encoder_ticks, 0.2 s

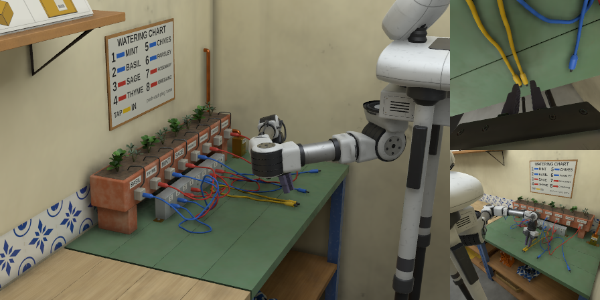R joints -45 85 93 121 -103 -98 111, 561 -98 54, -35 6 -94, -14 -99 -1, 21. Torso joints 600. Base. Camera -127 1947 928, 39 -86 -33, -91 -41 1
1533,3019,3109,3425,871,936,3306,21,600,0,0,2048

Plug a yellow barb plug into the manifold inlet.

1543,3009,3115,3385,890,942,3314,21,600,0,0,2048
